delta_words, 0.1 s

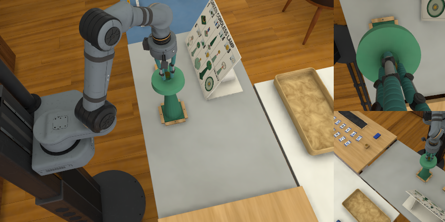R -90 943 758, 0 100 0, 69 0 73, 24. Camera 1244, -8 85 52, 100 10 0

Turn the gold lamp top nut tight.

R right 0 cw 26 close 10
